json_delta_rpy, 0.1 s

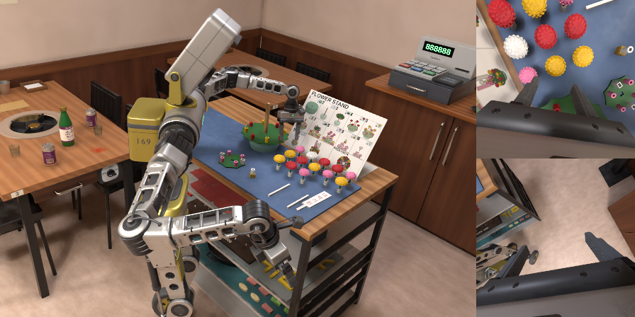R 363 -486 219, 37 21 -91, 49 -87 0, 110. L 470 417 130, 4 -24 -97, -97 -23 2, 62. Base. Camera 221 -1285 1000, 1 86 -51, 100 3 7

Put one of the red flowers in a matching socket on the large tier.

{"left": {"position": {"x": 1.7, "y": -23.8, "z": -1.3}, "rotation": {"roll": -2.0, "pitch": -0.6, "yaw": -2.4}}}
